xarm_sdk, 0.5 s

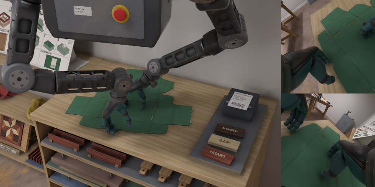R 311 44 17, 0 1 -100, -6 100 1, 62, tips 16 8 124, 20 87 126, 4 84 125, -12 86 122. L 134 41 33, 1 -42 -91, 7 -90 42, 52, tips 15 -13 124, 18 -81 125, 4 -81 126, -12 -81 122. Base. Camera -904 -357 897, 81 24 -54, 28 -96 -2
right.set_servo_cartesian([311.4, 43.5, 17.0, 179.7, 0.2, -176.5])
right.set_gripper_position(553)
right.move_thumb(15.7, 7.7, 124.2)
right.move_index(20.4, 86.6, 125.5)
right.move_middle(3.5, 83.7, 124.9)
right.move_ring(-12.2, 85.9, 121.6)
left.set_servo_cartesian([134.4, 41.0, 32.5, 155.0, 1.4, 3.8])
left.set_gripper_position(465)
left.move_thumb(15.3, -13.3, 124.4)
left.move_index(18.2, -80.8, 125.5)
left.move_middle(3.9, -80.7, 125.7)
left.move_ring(-12.2, -80.8, 121.6)
base.move(0.0, 0.0, 0.0)

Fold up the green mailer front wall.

right.set_servo_cartesian([306.3, 38.0, 4.0, 180.0, 0.0, -176.2])
right.set_gripper_position(544)
right.move_thumb(15.1, 8.9, 124.6)
right.move_index(21.4, 85.9, 125.8)
right.move_middle(3.8, 84.8, 125.4)
right.move_ring(-12.3, 86.6, 121.6)
left.set_servo_cartesian([154.3, 42.8, 68.7, 155.0, 0.4, 3.4])
left.set_gripper_position(467)
left.move_thumb(15.4, -13.4, 124.4)
left.move_index(24.0, -81.3, 125.2)
left.move_middle(4.0, -80.3, 125.1)
left.move_ring(-12.2, -80.6, 121.5)
base.move(-0.1, 0.0, 0.0)
